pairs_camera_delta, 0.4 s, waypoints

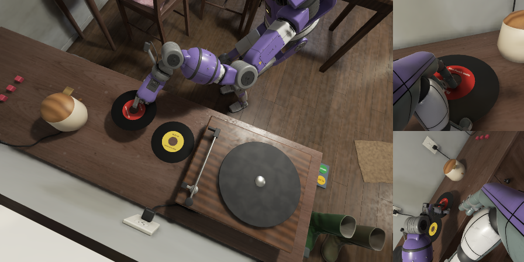R -84 -577 639, 41 91 0, -89 40 21, 96, tips 15 -12 123, 21 106 124, 4 106 125, -13 107 122. L -223 -133 735, -48 16 86, 34 -87 35, 36, tips 16 -13 115, 15 -84 117, 6 -45 63, -10 -43 56. Camera 728, 4 -33 -94

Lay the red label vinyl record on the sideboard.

R: position x=+0 y=+0 z=+0 rotation rx=-0.1 ry=+0.0 rz=+0.0 | L: position x=-34 y=-4 z=+48 rotation rx=+0.1 ry=+0.7 rz=+2.0 grip=-15 thumb thumb_x=+0 thumb_y=-8 thumb_z=-1 index index_x=+0 index_y=+8 index_z=-1 middle middle_x=+0 middle_y=+0 middle_z=+0 ring ring_x=+0 ring_y=+1 ring_z=+0
